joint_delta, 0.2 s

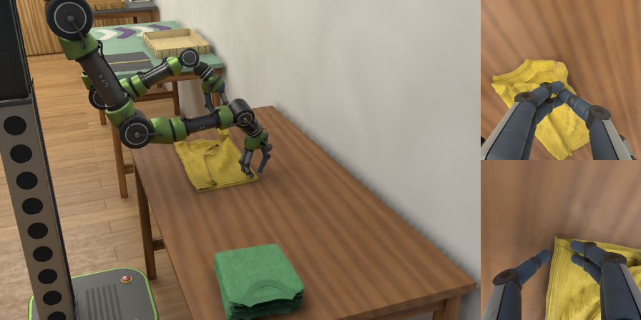R joints -2 15 80 13 -61 160, 616 -179 30, -6 0 -100, -94 -34 6, 30, tips 0 -24 145, 12 23 147, -12 23 147. L joints -7 7 108 17 -71 152, 580 132 141, 14 0 -99, 82 -56 12, 0, tips 0 5 146, 12 -5 148, -12 -1 146. Torso joints 671. Base. Camera 62 -1770 876, 27 86 -43, 95 -31 -3

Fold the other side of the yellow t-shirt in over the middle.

R501500486502514496501t500501500i500500500m500500500 Lt500484492i500517492m500509495 B500500500
